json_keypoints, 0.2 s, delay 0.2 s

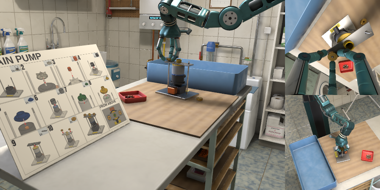R 606 169 176, -1 0 -100, -43 90 1, 33, tips 0 -25 152, 21 12 152, -21 12 153. Base. Camera -196 1160 371, 67 -68 -29, -71 -70 2
{"arm": {"points": [606.6, 168.9, 296.1, 617.0, 145.7, 175.9, 594.2, 193.1, 176.3], "thumb": [0.0, -24.7, 152.2], "index": [21.0, 12.1, 152.1], "middle": [-21.5, 12.4, 152.8]}, "base": [0.0, 0.0, 0.000]}

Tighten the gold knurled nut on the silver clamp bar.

{"arm": {"points": [605.8, 168.4, 296.0, 628.3, 163.7, 175.9, 582.2, 173.3, 176.1], "thumb": [0.0, -21.8, 152.2], "index": [18.3, 10.8, 152.2], "middle": [-17.6, 10.0, 151.9]}, "base": [-0.1, 0.0, 0.000]}
